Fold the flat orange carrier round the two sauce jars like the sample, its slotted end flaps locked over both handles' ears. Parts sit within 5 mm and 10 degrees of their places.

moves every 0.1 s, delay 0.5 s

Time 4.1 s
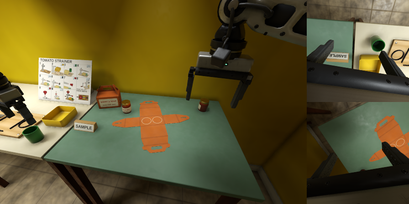C535 R540549325500600500405500531110e590511276 L377577336500600500405500532110e377520264 E519534

hold
B502500504
B506500513
B511500526
L499501500 B516501539
R499500501 B522501551
B526501560
L500500500 B529502568
B531502574
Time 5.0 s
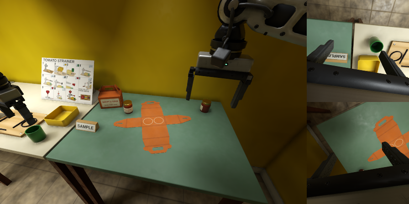C534 R540548325500600500405500531110e590511276 L377576336500600500405500532110e377520264 E519534

R498500500 L498500499 B533502577
B533502577
L500500500 B532503575
B530502571
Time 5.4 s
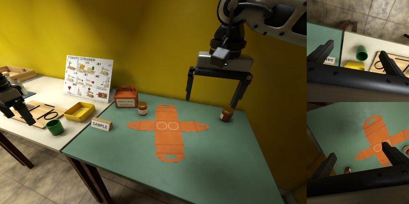C535 R540548326500600500405500532110e591511272 L377577336500600500405500532110e377520265 E519534

B527502565
B523501556
R501500499 B519501545
L501500500 B514501533
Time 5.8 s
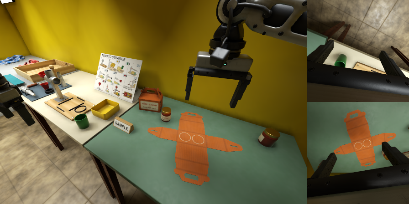C535 R540549326500600500405500532110e590511276 L377576336500600500405500532110e377520263 E519534

L501499501 B509500521
hold
R501500499 L501500500
L501500500
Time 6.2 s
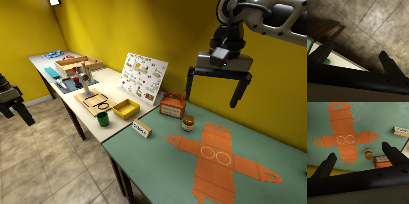C535 R540549326500600500405500532110e590511274 L377577336500600500405500532110e377520264 E519534

hold
hold
hold
hold
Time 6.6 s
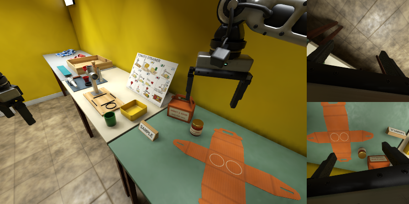C535 R540549325500600500405500531110e590511276 L377576336500600500405500532110e377520264 E519534

R500502500 L500503500
R500509500e500509500 L500509500e500509500
R500518500e500518500 L500517500e500518500
R500524500e500523500 L500523500e500523500
R500527500e501525500 L500527500e500522500
R500526500e501524500 L500526500e500522500
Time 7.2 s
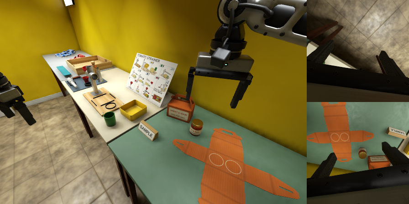C535 R540549325500600500405500531110e590512276 L377577336500600500405500532110e377520264 E519534

R500522500e500522500 L500522500e500522500
R500520500e500521500 L500521500e500522500
R500520500e500521500 L500520500e500521500
R500516500e499518500 L500516500e500520500
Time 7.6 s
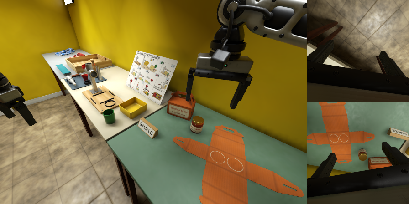C535 R540550325500600500405500531110e590513276 L377577336500600500405500532110e377522264 E519534

R500508500e498512500 L500508500e500515500
Re499504500 L500502500
R500500500
hold
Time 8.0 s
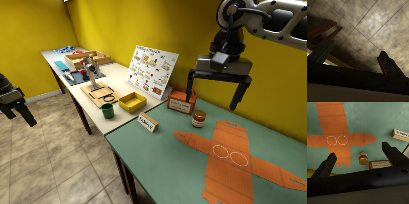C535 R540550325500600500405500532110e591513276 L377578336500600500405500532110e377522264 E519534

hold
hold
E486502
E459507
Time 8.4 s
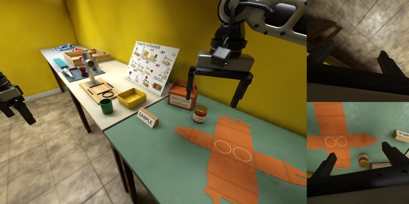C535 R540548325500600500405500532110e590511276 L377576336500600500405500532110e377520264 E519534

E424514
E395520
E378522
E380522
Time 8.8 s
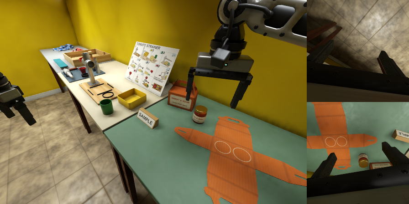C535 R540549325500600500405500531110e590512276 L377577336500600500405500531110e377520264 E519534

E399518
E434512
hold
hold
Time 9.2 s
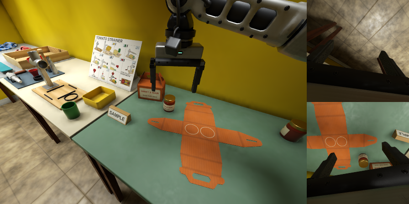C539 R501547334500600500400500493110e566510307 L346575282500600500400500494110e373519215 E497538

hold
hold
hold
hold
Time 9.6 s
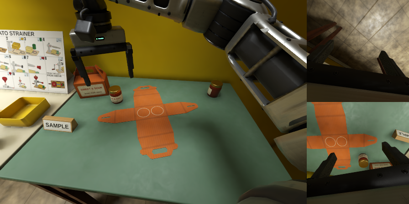C542 R466546329500600500408500460110e536509326 L337574227500600500408500460110e386518173 E477542

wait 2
L498501503501499501500
L496501507502499503500
L495501512504498505500
L494501516506497507500e500504499
L492501521507496508500e499507500
L491500526509496510500e498507501
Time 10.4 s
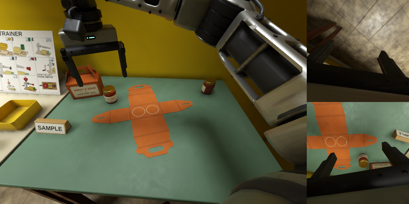C542 R464546328500600500409500458110e534509326 L337574225500600500409500458110e387518172 E476542

L490498532511496511500e499506500
L491494537514496512500e498505502
L492490543517496512500e498506502
L495485549520497512500e498507502
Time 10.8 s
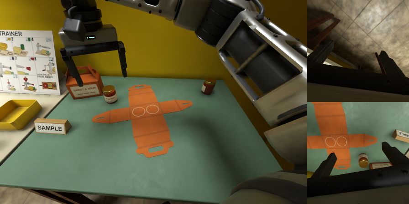C542 R464546328500600500409500458110e534509326 L334574232490599508411495454110e386519172 E476542

L499479554524498512500e497509503
L504472559526499512500e497509503
L507464562528503513500e495509507
L506457563527508517500
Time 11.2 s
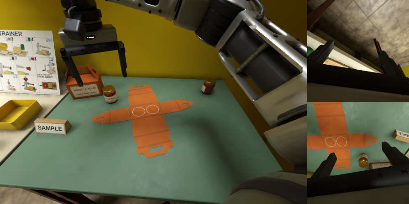C542 R464546328500600500409500458110e534509326 L331573245475594523415490448110e386521172 E476542

L504451560523512523500
L507448557520514527500
L514446553518516529500
L521445550516518531500
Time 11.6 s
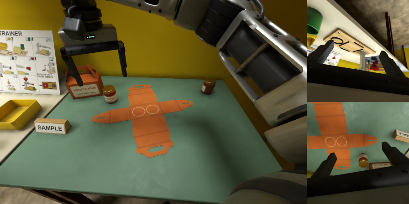C542 R464546328500600500409500458110e534509326 L331561272457571556418495444110e384526175 E476542

L526446546514519534500
L531449542512518537500e492506524
L538454539510518538500e493503525
Re501499500 L547459536509519539500e494502526
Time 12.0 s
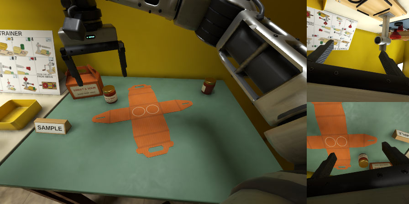C542 R464546328500600500409500458110e534509326 L334542294452537579413482455110e381528180 E476542

L554466532508519540500
L559474529507519540500
L562482525506519540500
Re500501500 L564491522504519540500e498501528
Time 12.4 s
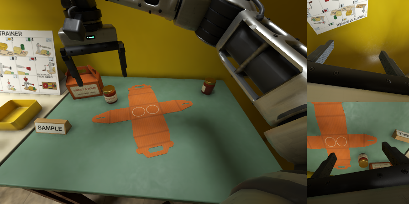C542 R464546328500600500409500458110e534509326 L346520313467499594421445472110e378532190 E476542

L562500519503518540500
L559511516502517540500
L554516513501516539500e502500526
L548523511500515538500e502499526
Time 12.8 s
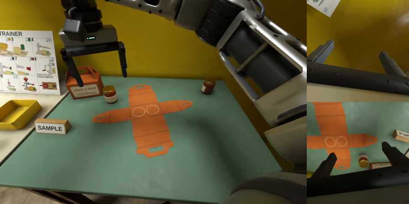C542 R464546328500600500409500458110e534509326 L373506328507479597465408482110e375533204 E476542

L540527511499514537500e503497524
Re499500500 L533529509498512536500e504497524
L525531508497510535500e505497523
L518531508497509533500e505495522
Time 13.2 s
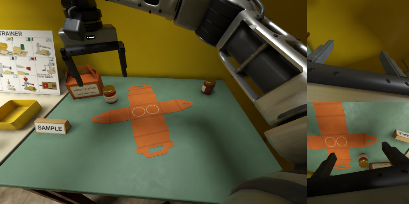C542 R464546328500600500409500458110e534509326 L395508334538488592511402482110e375532213 E476542

L511529508496508532500e505496521
L505527508496506530500e506495521
L501523507497505527500e505496517
L497520506496504525500e506496517
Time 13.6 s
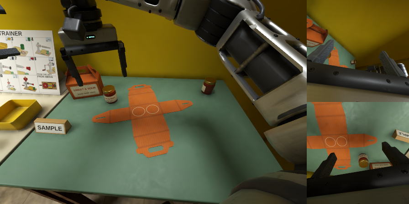C542 R464546328500600500409500458110e534509326 L413521339555520581561424477110e376531226 E476542

L495516506496502523500e506496516
L493514506497501521500e505496512
L492510505498501518500e505496512
L492508504497501516500e505497511
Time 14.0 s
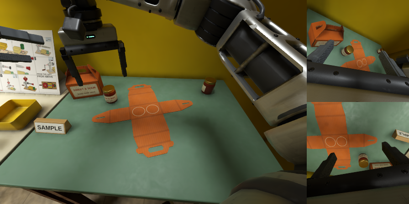C542 R464546328500600500409500458110e534509326 L416531342549545575584452474110e378529232 E476542

L493506503497500513500e504497509
L495504503498500510500e503497506
L495504502499500508500e502498504
L496502501499500506500e502499504
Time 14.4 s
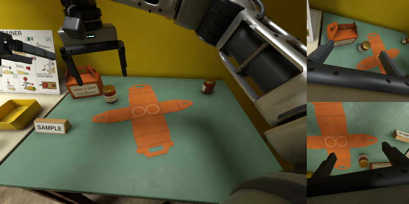C542 R464546328500600500409500458110e534509326 L413538345534562571594480472110e380528239 E476542

hold
L500500500
hold
hold
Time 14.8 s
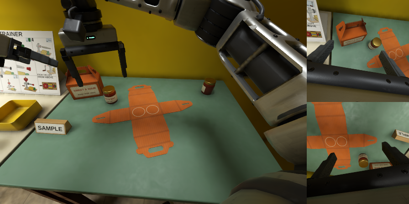C542 R464546328500600500409500458110e534509326 L410541346522570568596496472110e382527242 E476542

R506502502499504501500e510496501 L502502501
R515504506497509503500e522495503 L505505501
R527507511495517505500e537503506 L510509502
R537510515492523506500e549510506 L514513503
R544512518491527507500 L516515504
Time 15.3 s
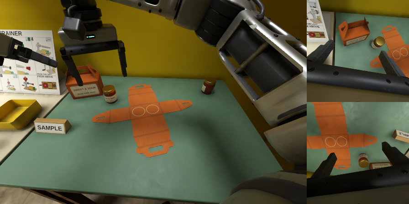C542 R464546328500600500409500458110e534509326 L410541346520571568596500472110e382526243 E476542

R547513520491528508497 L516515504500500500497
R548513520491528508500 L516515504
R549513521491529508500 L517515504
R549513522491529508500 L516515504
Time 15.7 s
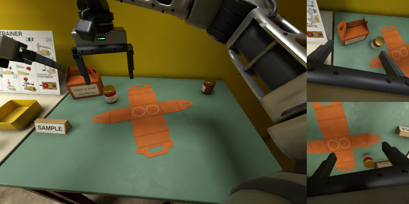C542 R472548331494600495403493475110e549510328 L413544347520571568596500472110e383528244 E476542

R549513522490528508500 L516516504
R549513522490528508500 L517516504
R550513523491529507497e542510473 L516515503501499500497
R551513524491529507500 L516515504
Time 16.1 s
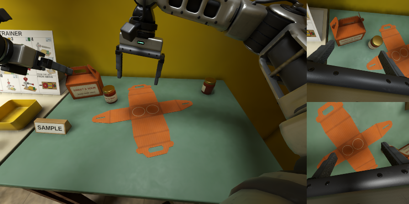C542 R492554340479597487403481518107e574518326 L420550349520571568596500472107e384530247 E476542

R552513525491528508500 L516515504500500500500
R553514525491528508500 L516515504
R554513525491528507500 L517516504
R554513526491528507500 L516516504
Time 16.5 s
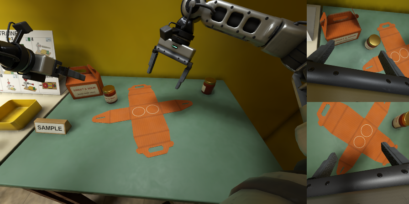C542 R513559349462591486423476559107e595525316 L426557350519571568596500473106e386533249 E476542

R555514527491528508497 L516515504500500500497
R556515527492528507500 L516515504
R555514526492527507500 L516516504
R553513525492524506500 L515515504
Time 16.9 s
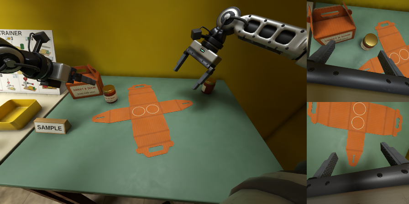C542 R533564359448585492452479585104e605528307 L432562352519571568596500473104e388535252 E476542

R549513523494520505500 L514513503
R537510518496514504500 L511510502
R524507512497509502500 L507507501
R511503506 L503503501
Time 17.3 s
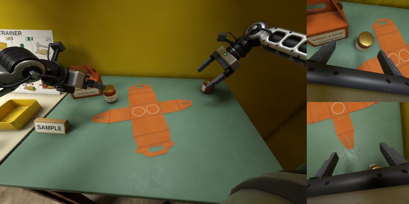C542 R559570372438578507498490599101e612530298 L440570354519571568596500473101e391539257 E476542

R504501501500501500500
hold
L500500500
R499500500500500500497 L500501501500500500497
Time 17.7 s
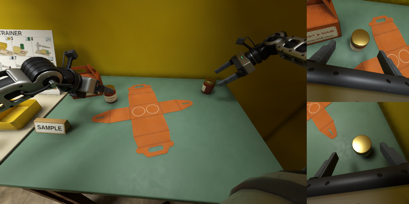C542 R576575380435574517523499597101e612531299 L445574355519571568596500473101e393541259 E476542

R496503501 L501504504
R492508502 L503508507
R485515503 L505515514
R481519504500501500495e497499504 L506520519500501500495e514506512
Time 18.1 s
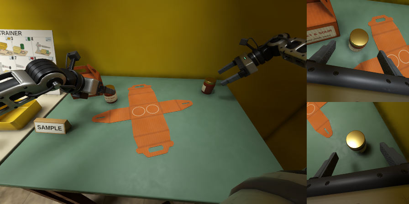C542 R580576381435574518527500596101e611531299 L446575355519571568596500473101e394541259 E476542

R480521504 L506522520e516507513
R481519504 L505519519e516508512
R484518504 L505518517e515508510
R487515504500500500497 L504514514500500500497e513505509
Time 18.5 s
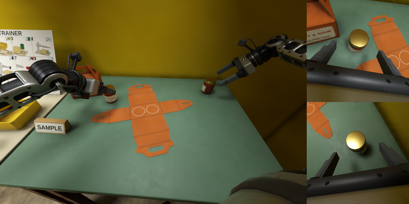C542 R578577382435574518527500596098e611532300 L447577357519571568596500473098e395542260 E476542

R492511502 L503510510
R494507501 L502506506
L501503503
hold
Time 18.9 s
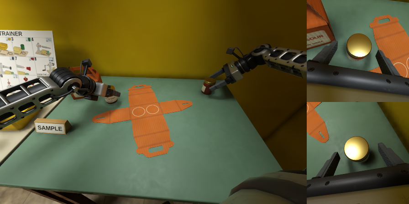C542 R570586383436574519528500596093e609533302 L449586365520571568596500472093e402546266 E476542

hold
R500500500500500500460 L500500500500500500460
R500500500500500500460 L500500500500500500460
R500500500500500500460 L500500500500500500460
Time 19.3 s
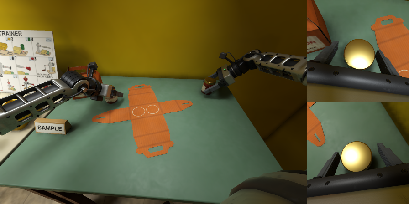C542 R565591384436574519528500596090e607534304 L451591370520571568596500472090e406547269 E476542

R500500500500500500460 L500500500500500500460
R500500500500500500490 L500500500500500499490
R500500500500500500490 L500500500500500499490
R500500500500500500490 L500500500500500500490
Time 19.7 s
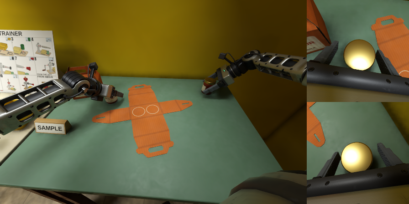C542 R565591384436574519528500596067e607534304 L450591370520571568596500472064e406547269 E476542

hold
hold
hold
hold
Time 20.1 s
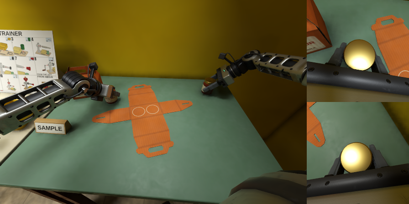C542 R565591384436574519528500596055e607534304 L451591370520571568596500472055e406547269 E476542

R500494500 L500495500
R499488500 L501489499
R495481498501499500500 L502481499501502500500
R489479494500497499500 L505478497501505500500
R478482488500494500500 L510481494500509500500
R467489483500492500500 L515489490500514500500
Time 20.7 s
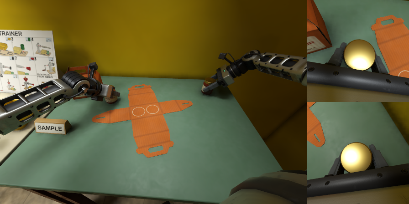C542 R565591384436574518528500596055e608534304 L451591370520571568596500472055e406547269 E476542

R460495480500490500500 L518495488500517500500
R456498478500489500500 L521498487500519500500
R455499477500489500500 L522499487500519500500
R455499477500490501500 L522500486500519499500
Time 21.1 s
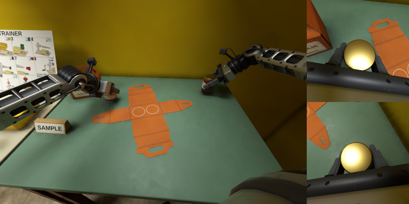C542 R562584383436575517525500597055e609532303 L452583369523570567594500467055e405544269 E476542

R455499477500490501500 L521499485500519499500
R455500477500490500500e490498513 L521499485500520500500
R455499477500490500500 L522499485500520500500
R456498478500490500500 L521500485500519500500
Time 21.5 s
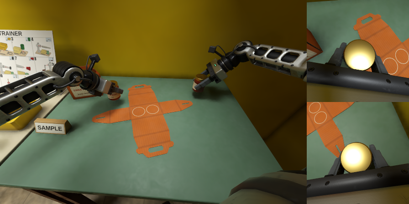C542 R545582374434575507511500599055e608532304 L460582364539571559583500445055e405545268 E476542

R456499477500490500500 L522499484500519500500
R457499478500491500500 L522499484500519500500
R460499479500492500500 L522499483500518500500
R465499482500494500500 L521499484500517500500
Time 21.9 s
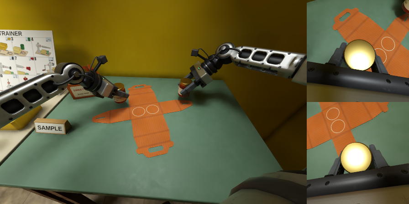C542 R525582364433575497496500600055e604532308 L469581358555570545564500423055e407547269 E476542

R474499487500496501500e487498510 L517499487500513500500
R484499492500497501500 L511500491500508500500
R493499496 L506500495500504500500
hold
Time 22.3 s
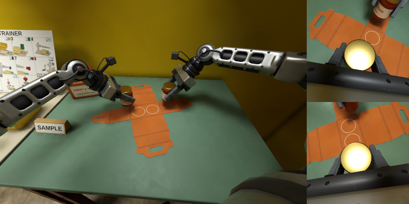C542 R507582354435575488482500598055e596533315 L479582351565570528540499409055e411549272 E476542

R500499500
hold
R500500500
R498503500 L502503500
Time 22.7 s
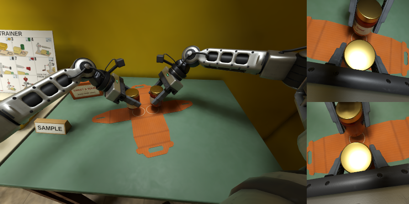C542 R497582349435574484476500597055e592533318 L485582347569570517525499403055e414549273 E476542

R496507499 L504507501
R494512498 L507512501501500501500
R494515498500501499500 L507514501
R495515499 L506513501
R497511499500500500500 L503511501
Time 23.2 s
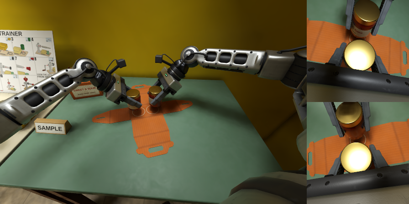C542 R497582349435574484476500597055e592533318 L486582346569570517524499403055e414549273 E476542

R499508500 L501508500
R500504500500500500527 L501505500500500500528
R500502500
hold
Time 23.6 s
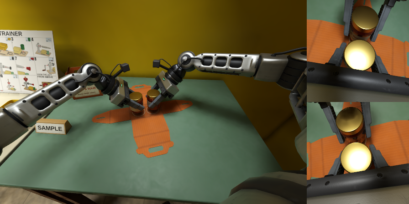C542 R495587349435575484476500597055e590534319 L488587347568571517524500403055e416551274 E476542

hold
R501500500 L498500499
R507499501 L492499498
R515498503500500499500 L485498496500500501500
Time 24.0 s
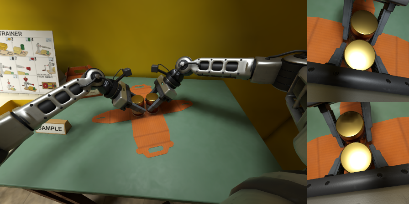C542 R494591349435575484476500597080e589536320 L489590347568571517524500403075e418553274 E476542

R523498506501500497500 L477498495499500504500
R527498507502500493504 L473498494498500508504
R526500506503500489500 L473501493497500512500
R523502505503500486503 L477503493496501515500
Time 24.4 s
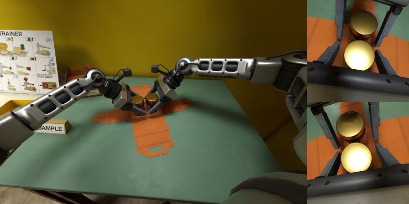C542 R494591349435575484476500597082e589536320 L489590347568571517524500403083e417553274 E476542

R522503505503500484500 L478504495496500517500
R521503505504500483503e496489504 L479504496496500518505
R521503505504500482500e494489503 L479503495495500519500
R521503505504500482503e494491504 L479503495495500518503
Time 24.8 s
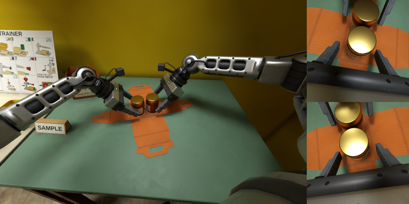C542 R504590351441579486476500597086e594534317 L479590345562577516524501403087e411549272 E476542

R521503505504500483500e495492503 L479503495495500518500
R520502505504500483500 L479503495496500518503
R520502506504500484500 L480501495496500518500
R519502505504500485503 L481501496496500516500
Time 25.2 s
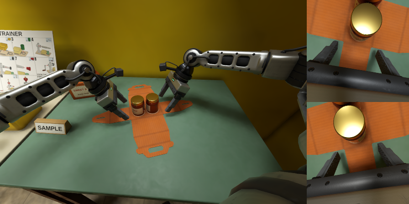C542 R513592353461592491476500597092e593530318 L469592342541590511524501403092e412542274 E476542

R515501503503500488500 L486501497497500512500
R509500502502500492500 L491501497498500508500
R504500501 L496500498
hold
